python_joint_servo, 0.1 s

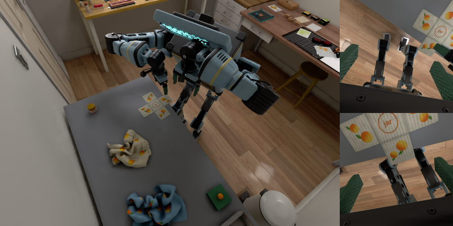R joints 127 37 -78 134 -71 93 -59, 325 -111 157, -10 7 -99, -39 -92 -2, 110. L joints 154 26 -81 112 125 -99 91, 359 69 307, 0 0 -100, 0 -100 0, 110. Torso joints 331. Base. Camera 861 331 930, -45 -31 -84, -62 79 5
right.servo_j([2.223, 0.649, -1.363, 2.334, -1.246, 1.627, -1.029])
right.gripper.move(0.110)
left.servo_j([2.690, 0.450, -1.422, 1.950, 2.189, -1.723, 1.589])
left.gripper.move(0.110)
torso.move(0.331)
base.move(0.000, 0.000, 0.000)

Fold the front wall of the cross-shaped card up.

right.servo_j([2.289, 0.625, -1.396, 2.337, -1.272, 1.647, -1.046])
left.servo_j([2.704, 0.447, -1.413, 1.938, 2.199, -1.735, 1.588])
torso.move(0.324)
